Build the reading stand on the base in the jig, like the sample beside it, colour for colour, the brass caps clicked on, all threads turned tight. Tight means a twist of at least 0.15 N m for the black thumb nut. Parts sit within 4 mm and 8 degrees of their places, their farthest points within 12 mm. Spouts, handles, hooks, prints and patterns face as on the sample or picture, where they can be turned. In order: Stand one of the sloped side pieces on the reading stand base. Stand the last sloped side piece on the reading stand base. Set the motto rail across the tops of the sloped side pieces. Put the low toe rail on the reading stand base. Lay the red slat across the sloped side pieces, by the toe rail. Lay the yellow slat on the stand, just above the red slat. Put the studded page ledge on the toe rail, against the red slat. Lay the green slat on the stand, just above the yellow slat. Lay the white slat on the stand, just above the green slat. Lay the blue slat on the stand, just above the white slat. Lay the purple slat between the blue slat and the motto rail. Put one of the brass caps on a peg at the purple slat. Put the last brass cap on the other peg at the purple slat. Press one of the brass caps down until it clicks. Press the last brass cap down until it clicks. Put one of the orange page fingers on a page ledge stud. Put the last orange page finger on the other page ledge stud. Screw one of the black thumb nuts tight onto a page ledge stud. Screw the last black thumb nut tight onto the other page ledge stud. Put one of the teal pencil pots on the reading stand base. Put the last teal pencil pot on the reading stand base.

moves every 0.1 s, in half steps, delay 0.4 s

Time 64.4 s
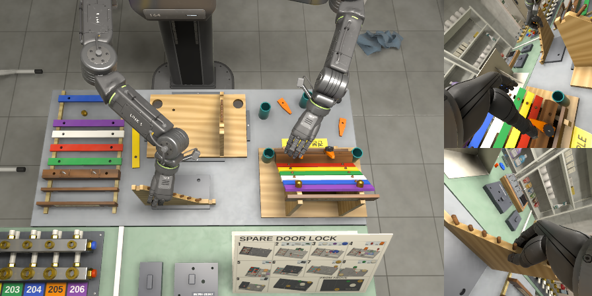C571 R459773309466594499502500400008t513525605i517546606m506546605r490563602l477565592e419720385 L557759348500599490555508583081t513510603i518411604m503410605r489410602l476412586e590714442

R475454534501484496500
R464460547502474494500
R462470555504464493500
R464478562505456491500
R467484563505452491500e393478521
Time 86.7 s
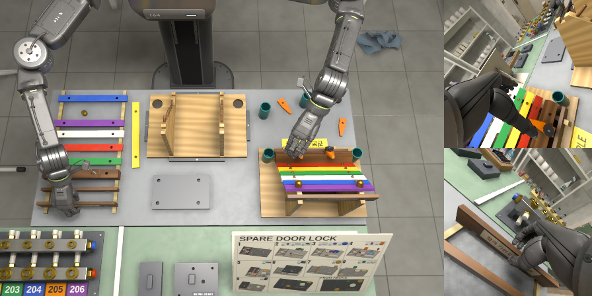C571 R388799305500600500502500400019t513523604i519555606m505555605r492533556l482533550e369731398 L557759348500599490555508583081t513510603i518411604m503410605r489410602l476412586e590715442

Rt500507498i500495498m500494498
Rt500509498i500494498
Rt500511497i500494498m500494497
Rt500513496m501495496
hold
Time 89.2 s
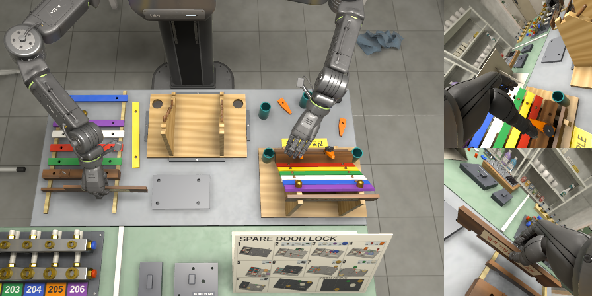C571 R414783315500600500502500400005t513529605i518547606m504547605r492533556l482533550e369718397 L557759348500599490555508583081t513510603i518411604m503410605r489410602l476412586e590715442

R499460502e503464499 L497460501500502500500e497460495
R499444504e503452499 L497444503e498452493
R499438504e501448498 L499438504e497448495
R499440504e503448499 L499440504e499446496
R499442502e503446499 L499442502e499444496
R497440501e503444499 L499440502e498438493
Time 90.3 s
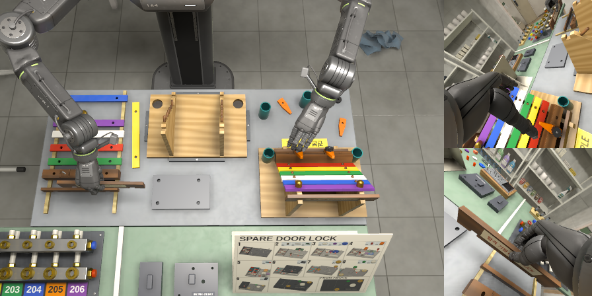C571 R415768315500600500502500400005t513529605i518547606m504547605r492533556l482533550e369705397 L557745348500600490556508583081t513510603i518411604m503410605r489410602l476412586e590702442

R497446501e505442497 L499446504e499436496
R499462502e506458495 L499462502e499450497
hold
L497490501
hold
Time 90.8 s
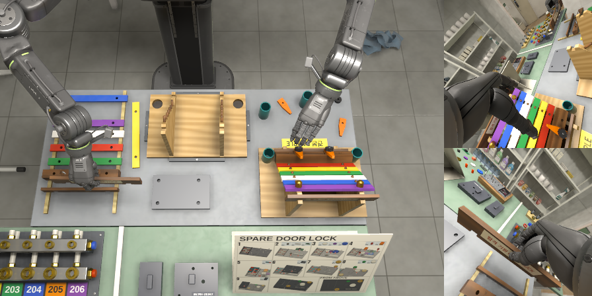C571 R415756315500600500502500400005t513529605i518547606m504547605r492533556l482533550e369693397 L557733348500600490556508583081t513510603i518411604m503410605r489410602l476412586e590690442

hold
hold
B498497500
B492488500
B483476501
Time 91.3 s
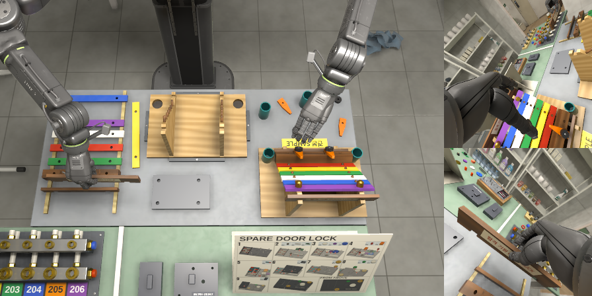C571 R415752315500600500502500400005t513529605i518547606m504547605r492533556l482533550e370688397 L557729347500600490556508583081t513510603i518411604m503410605r489410602l476412586e590684442

B478468501
B479470501
R492496506 B487480500
hold
hold
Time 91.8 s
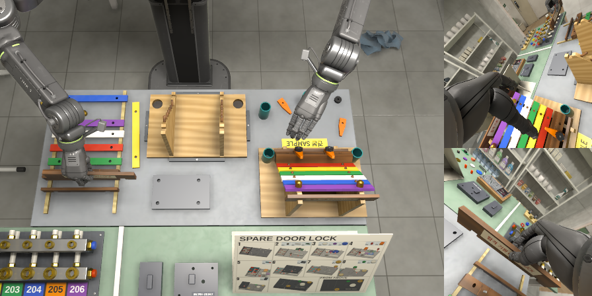C571 R410752319499600500502500400005t513529605i518547606m504547605r492533556l482533550e364687401 L552729351499600491556508583081t513510603i518411604m503410605r489410602l476412586e585684446

hold
hold
hold
hold
hold
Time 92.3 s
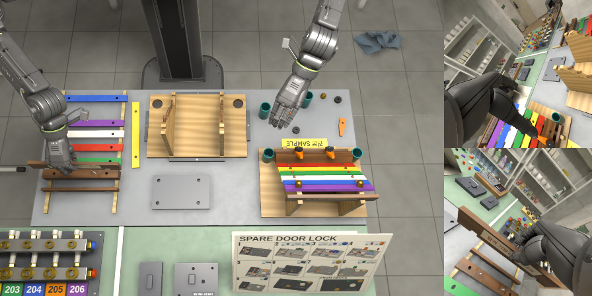C571 R402752323500600500502500400005t513529605i518547606m504547605r492533556l482533550e357688406 L545730356500600491555508583081t513510603i518411604m503410605r489410602l476412586e576683451

hold
hold
hold
hold
hold
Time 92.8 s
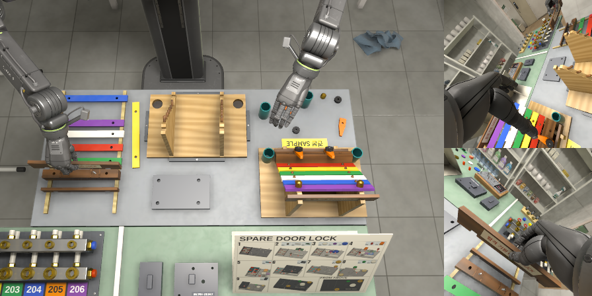C571 R401752324500600500502500400005t513529605i518547606m504547605r492533556l482533550e356688406 L543728357500599490556508583081t513510603i518411604m503410605r489410602l476412586e576683452

hold
hold
R511496506
R525492512
R553482523
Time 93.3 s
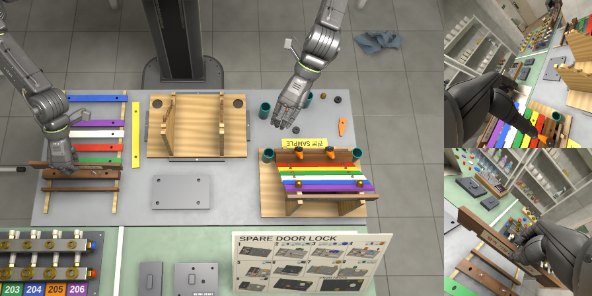C571 R401752324500600500502500400005t513529605i518547606m504547605r492533556l482533550e356687406 L544728357500599490556508583081t513510603i518411604m503410605r489410602l476412586e576684452

R580474532
R607468540e543480478
R623464547e555476473
R635464551e568472469
R641462553
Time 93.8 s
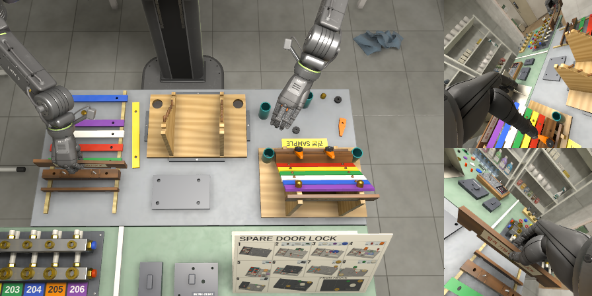C571 R408750327500600500502500400005t513529605i518547606m504547605r492533556l482533550e358687405 L544728357500600490556508583081t513510603i518411604m503410605r489410602l476412586e576684452

R642464555
R642464555
R642466555e601484473
R642468555e608484477
R644474556501500498500e615488482
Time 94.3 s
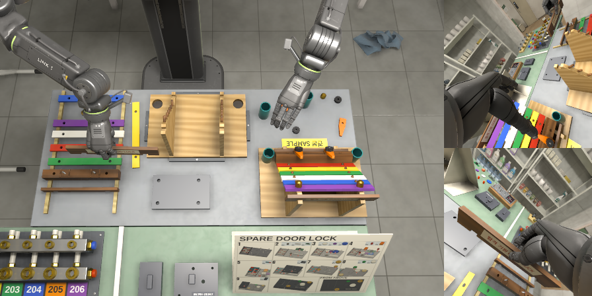C571 R431744335500600500502500400005t513529605i518547606m504547605r492533556l482533550e367682401 L544729357500600490556508583081t513510603i518411604m503410605r489410602l476412586e576684452

R642478555e625480489
R636490554e626476498
R625500550
R597518539e592516502
R568532530e566544498
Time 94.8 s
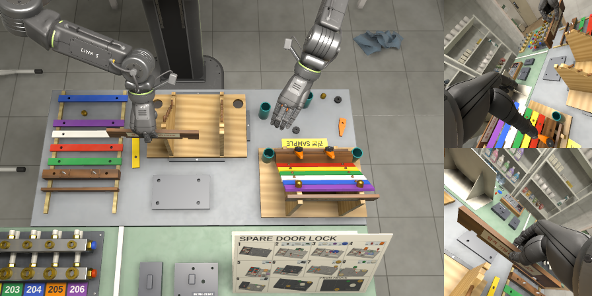C571 R459738345500600500502500400005t513529605i518547606m504547605r492533556l482533550e386679396 L544729357500600490556508583081t513510603i518411604m503410605r489410602l476412586e576684452

R536534518e535548496
R516528509e520542496
Re509530497
hold
hold
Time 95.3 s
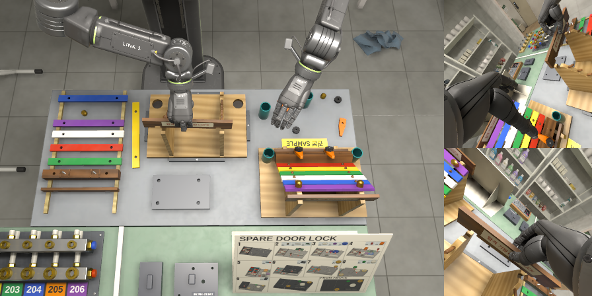C571 R481741353500600500502500400005t513529605i518547606m504547605r492533556l482533550e407681395 L544729357500600490556508583081t513510603i518411604m503410605r489410602l476412586e576683451

hold
hold
hold
R497498503
hold
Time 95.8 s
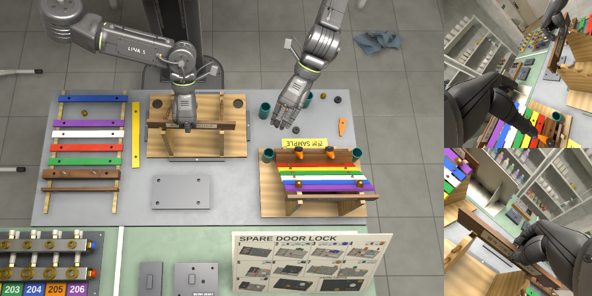C571 R482743353500600500502500400005t513529605i518547606m504547605r492533556l482533550e408684395 L544728357500600490556508583081t513510603i518411604m503410605r489410602l476412586e576684452

hold
R497498503501500498500
R497500503499500496500
R496502505497500495500e494496500
R496508507492500493500e498494499
R496516507483498495500
R497522510478498495500
R497524510480498498500
R497520510484500499500
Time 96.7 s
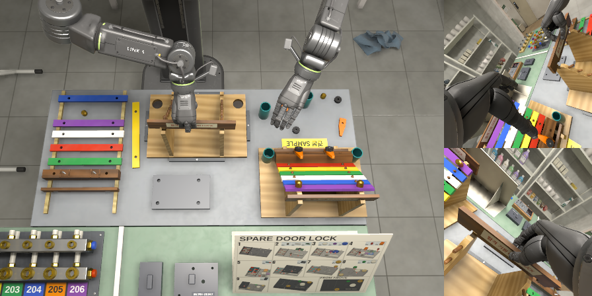C571 R482744353502600500502500400005t513529605i518547606m504547605r492533556l482533550e407684395 L544728357500600490556508583081t513510603i518411604m503410605r489410602l476412586e576684452

R498516508
R498510506498500499500
R499506504504500499500
R497504501513500500500
R497504497519500500500
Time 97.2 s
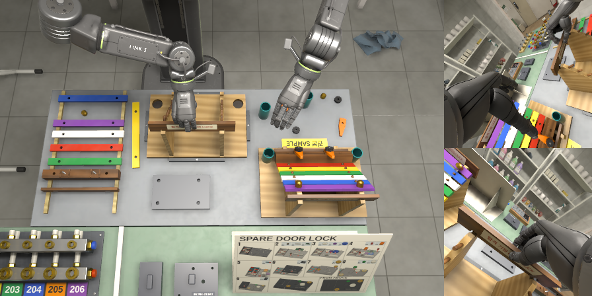C571 R481748354504599487502487401005t513529605i518547606m504547605r492533556l482533550e407685395 L544728357500600490556508583081t513510603i518411604m503410605r489410602l476412586e576683452

R497506495521500500500
R497508495519500500500
R497508495515500500500
R499506497
R497504501
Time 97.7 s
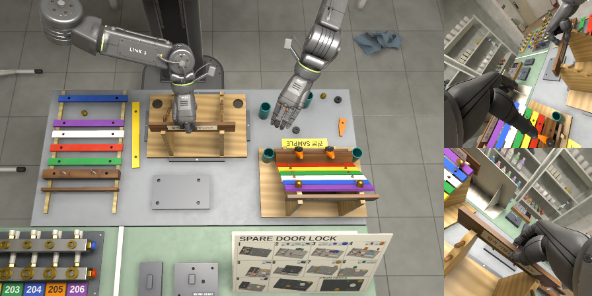C571 R482750354504600495502495400005t513529605i518547606m504547605r492533556l482533550e407686395 L544728357500600490556508583081t513510603i518411604m503410605r489410602l476412586e576683452

hold
hold
hold
hold
hold
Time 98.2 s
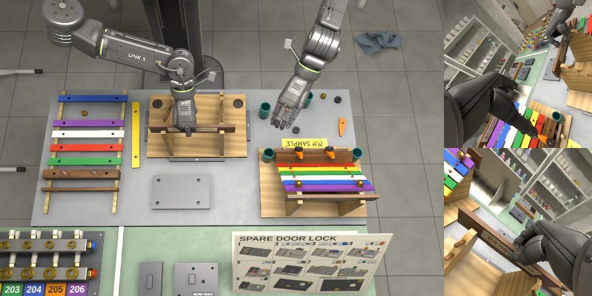C571 R482752353504600501502501400005t513529605i518547606m504547605r492533556l482533550e407688395 L544728357500600490556508583081t513510603i518411604m503410605r489410602l476412586e576683452

hold
R496498501
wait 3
R497500503t499502500i499500500m499500501
Rt500501500i499500500m500500501
Rt500500499i500501500m500500499
R497498503t500499500m500501499
R497494501t500498500i500501500m500502499
R497488501t500498500i500502500m500502500
R497476501t500495499i500506499m500505500e504484501
R491464501i501507499m501506500
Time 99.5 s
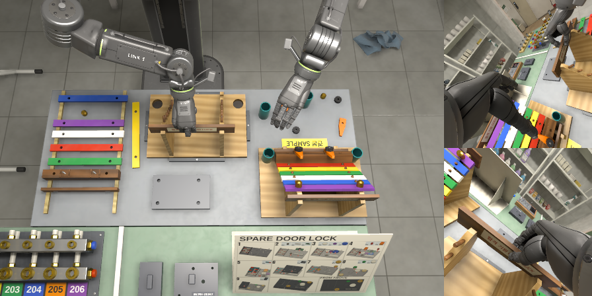C571 R481752353504600501502501400008t513528605i518548606m504548605r492533556l482533550e407688395 L544728357500600490556508583081t513510603i518411604m503410605r489410602l476412586e576683452

R469456492
R441456481t500499500i501503501
R407466469m501501501
R382480461i501500500e403484503
R365496455e395492507
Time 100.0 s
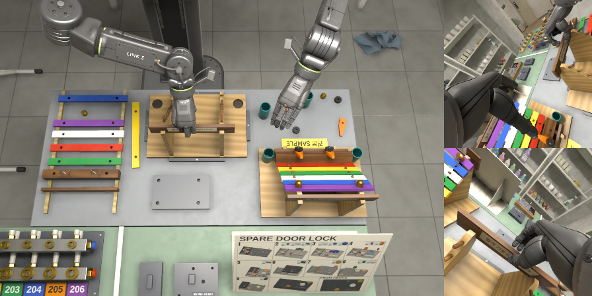C571 R481749353504600501502501400018t513523605i518553605m504553605r492533556l482533550e406686395 L544729357500600490556508583081t513510603i518411604m503410605r489410602l476412586e576684452

R360508453499502502500e398498512
R358522453e403506515
R360530453
R360540453499500502500
R361548454499500504500
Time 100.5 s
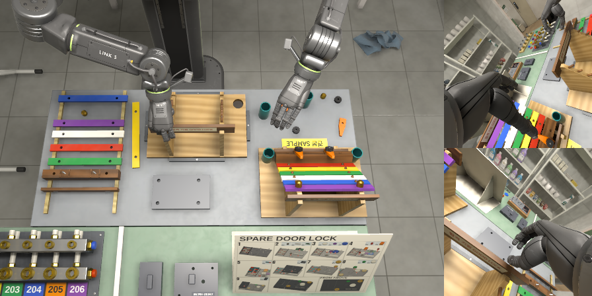C571 R464743347504600501502501400021t513522605i520556605m505556606r492533556l482533550e391682395 L544728357500600490556508583081t513510603i518411604m503410605r489410602l476412586e576683452

R364556453
R365562455e441534521
R369568456e450536520
R373574458499500502500e458538520
R377582459e470542516
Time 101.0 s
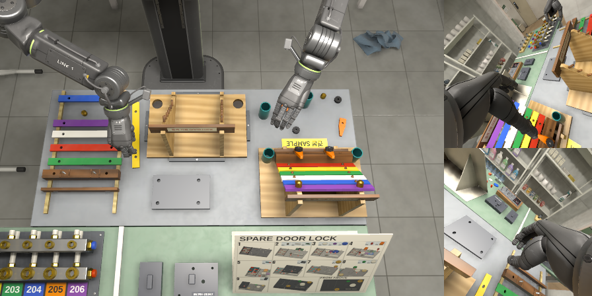C571 R435750336503600501502501400021t513522605i520556605m505556606r492533556l482533550e369686399 L544728357500600490556508583081t513510603i518411604m503410605r489410602l476412586e576684452

R380588460497502503500
R384592461
R391598466
R403600469
R416600473
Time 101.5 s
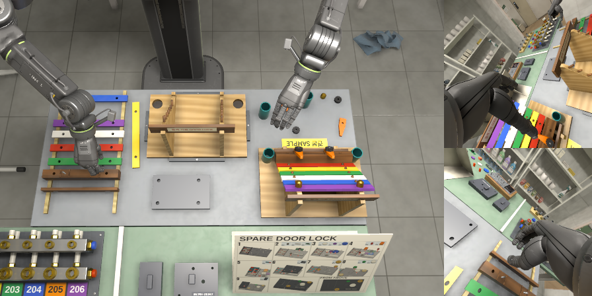C571 R410765327502600501502501400021t513522605i520556605m505556606r492533556l482533550e361694403 L544728357500599490556508583081t513510603i518411604m503410605r489410602l476412586e576683452

R437590480
R458576487
R477554495
R490536499499500502500
R496520501
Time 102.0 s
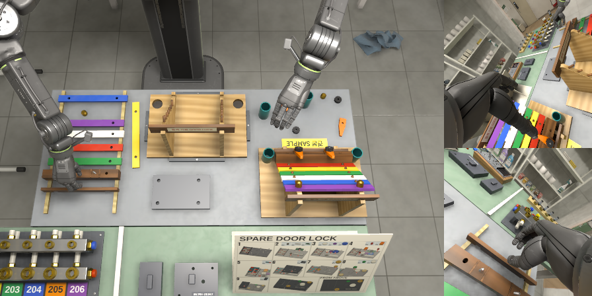C571 R391784320501600500501500400021t513522605i520556605m505556606r492533556l482533550e362706404 L544728357500600490556508583081t513510603i518411604m503410605r489410602l476412586e576683452

hold
hold
hold
R499498504
hold
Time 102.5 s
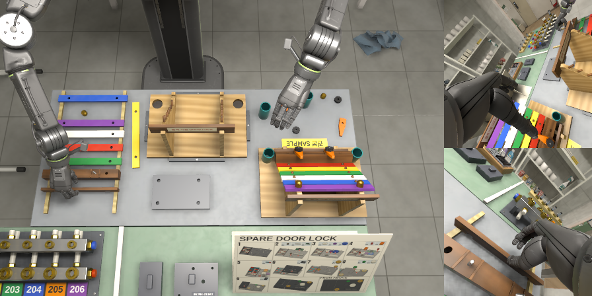C571 R387794318500600500501500400021t513522605i520556605m505556606r492533556l482533550e366712404 L544728357500600490556508583081t513510603i518411604m503410605r489410602l476412586e576683452

hold
Re499512502
Re494526511
Re492542518
Re493550521
Re497552522
Re501554523
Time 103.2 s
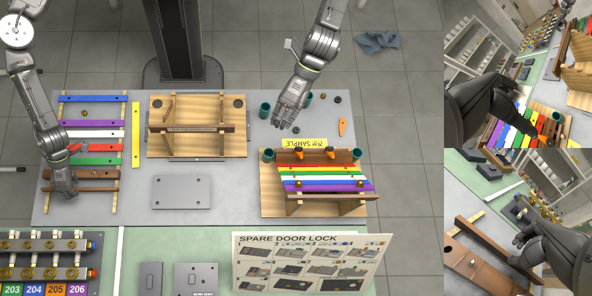C571 R387794318500600500501500400021t513522605i520556605m505556606r492533556l482533550e366712404 L544728357500600490556508583081t513510603i518411604m503410605r489410602l476412586e576683452

Re507554523
Re512554523
Re519554521
Re523552520
R499500504e527550519
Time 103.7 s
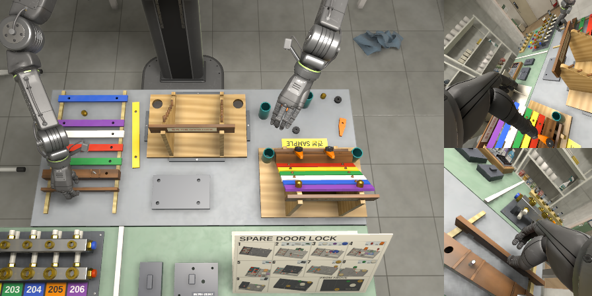C571 R387794318500600500501500400021t513522605i520556605m505556606r492533556l482533550e364723409 L544728357500600490556508583081t513510603i518411604m503410605r489410602l476412586e576684452

Re523536514
hold
hold
hold
hold
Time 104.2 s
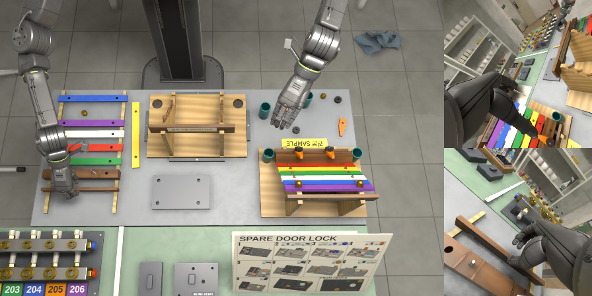C571 R387794318500600500502500400021t513522605i520556605m505556606r492533556l482533550e367731412 L544728357500600490556508583081t513510603i518411604m503410605r489410602l476412586e576684452

hold
R499504502
R500510500
R500520500
R502528501
R502534501
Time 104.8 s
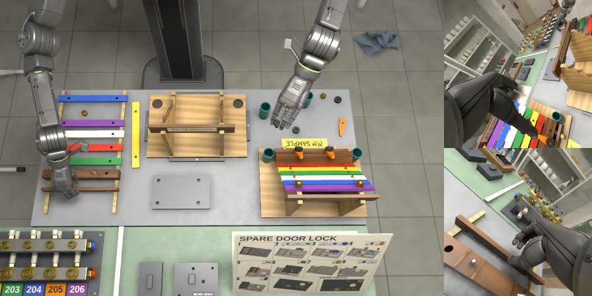C571 R387794318500600500501500400021t513522605i520556605m505556606r492533556l482533550e368734413 L544728357500600490556508583081t513510603i518411604m503410605r489410602l476412586e576683452

R501534503
R499526502
R499518502
R499510502
hold
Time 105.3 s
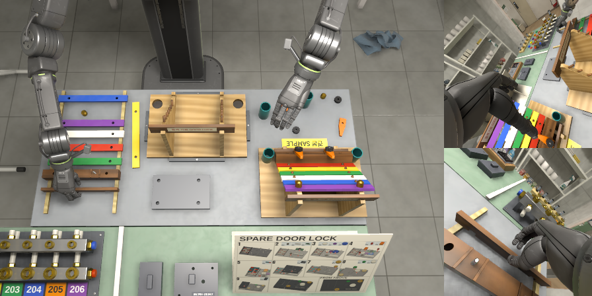C571 R387799318500600500501500400021t513522605i520556605m505556606r492533556l482533550e372735412 L544728357500600490556508583081t513510603i518411604m503410605r489410602l476412586e576683452

hold
hold
hold
Rt501508500i498492500m498491500
hold
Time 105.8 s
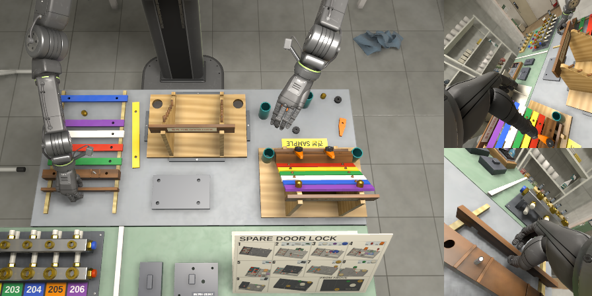C571 R387802318500600500501500400021t513522605i520556605m505556606r492533556l482533550e374735412 L544728357500600490556508583081t513510603i518411604m503410605r489410602l476412586e576684452

Rt500507500i498492500
hold
Rt500505499m500497499
Rt500507498i500497499m500496498
Rt500509498i500496499m500495498
Rt500510497i500495499m500494497
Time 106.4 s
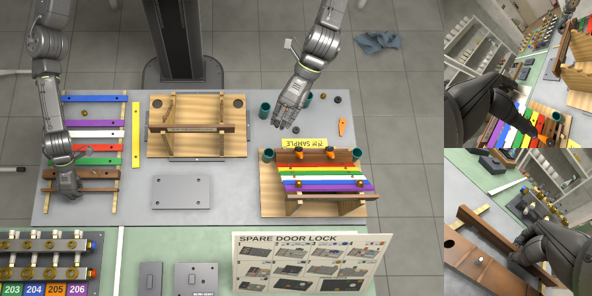C571 R387802318500600500501500400008t513528605i518548606m503548606r492533556l482533550e374735412 L544728357500600490556508583081t513510603i518411604m503410605r489410602l476412586e576684452

Rt500512496i500494498m500494496
Rt500513495i500494497m501493496
hold
hold
R499498504
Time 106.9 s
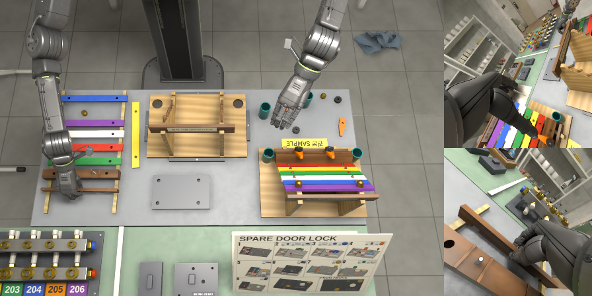C571 R387802318500600500501500400006t513529605i518547606m503547605r492533556l482533550e374735412 L544728357500600490556508583081t513510603i518411604m503410605r489410602l476412586e576683452

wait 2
R499492504
R499482504
R499460504
R498438506
R497414516
R497400529
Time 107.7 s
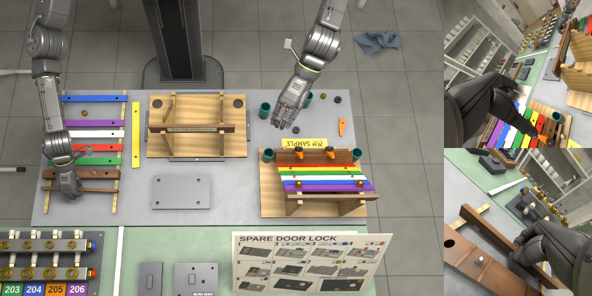C571 R387801318500600500501500400005t513530605i518547605m504547605r492533556l482533550e373735412 L544728357500600490556508583081t513510603i518411604m503410605r489410602l476412586e576684452

R497406556
R497426581501500498500
R496458599
R497486604t498502500i499499501m499500501e428504568
R498506594t498503500i499498501
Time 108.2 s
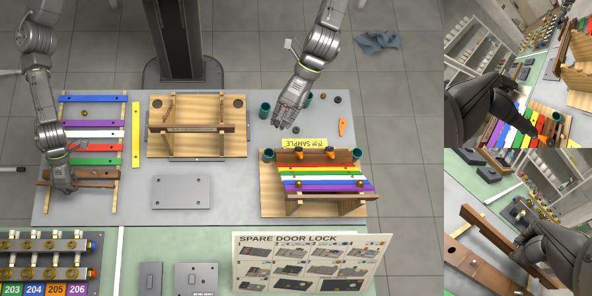C571 R387788320500600500501500400005t513530605i518547605m504547605r492533556l482533550e366734414 L544728357500600490556508583081t513510603i518411604m503410605r489410602l476412586e576684452

R499514577t498505499i498497500m499499501
R500516554t499507498i499495498m500497499
R499512535t500509497m501495498
Rt500510496m502494496
R501502511
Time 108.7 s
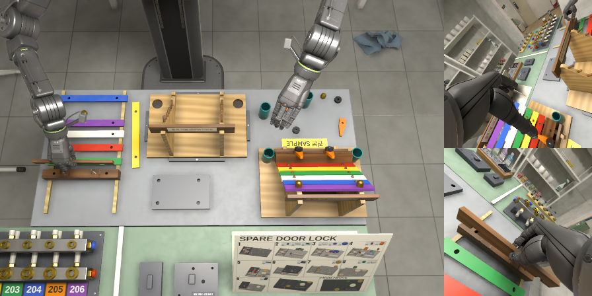C571 R387783339500600499501499400007t512529605i517548607m503549607r492533556l482533550e349734429 L544728357500600490556508583081t513510603i518411604m503410605r489410602l476412586e576683452

hold
Rt499503500m499499500
Rt500504500m498498500
Rt500507499m498497499
Rt501510498m499496498
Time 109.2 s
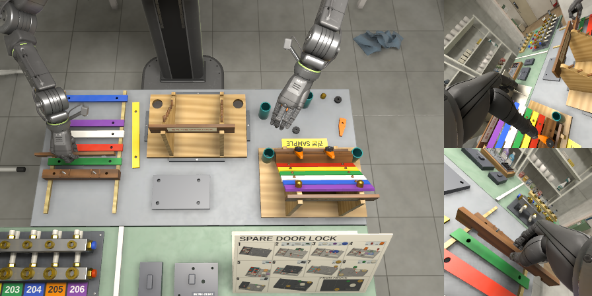C571 R387784343500600500501500400006t512529604i517547606m504548605r492533556l482533550e347735431 L544728357500600490556508583081t513510603i518411604m503410605r489410602l476412586e576683451

Rt502512496m500495497
Rt502513495m502495497
hold
hold
hold
